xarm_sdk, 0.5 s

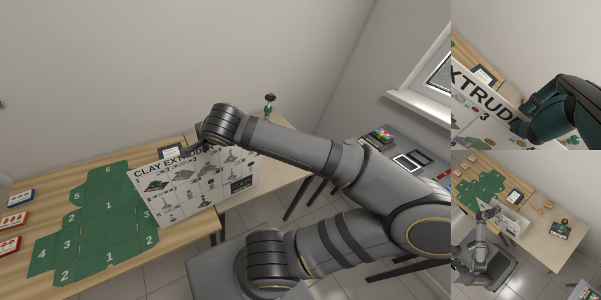R 373 35 360, 11 1 -99, 99 -5 11, 0, tips 13 29 104, 17 40 105, 4 42 104. Base. Camera 11 127 749, 62 -27 -74, -40 -92 0
arm.set_servo_cartesian([373.1, 34.9, 360.2, 173.6, -1.1, 87.1])
arm.set_gripper_position(0)
arm.move_thumb(12.9, 28.5, 103.6)
arm.move_index(17.2, 39.6, 104.6)
arm.move_middle(4.2, 42.1, 103.8)
base.move(0.0, 0.0, 0.0)

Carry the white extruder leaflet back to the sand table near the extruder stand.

arm.set_servo_cartesian([381.1, -96.3, 357.8, 173.7, -1.1, 84.6])
arm.move_thumb(14.0, 36.7, 101.2)
arm.move_index(17.1, 33.2, 101.7)
arm.move_middle(3.4, 40.4, 103.2)
base.move(-0.1, -0.1, 0.0)
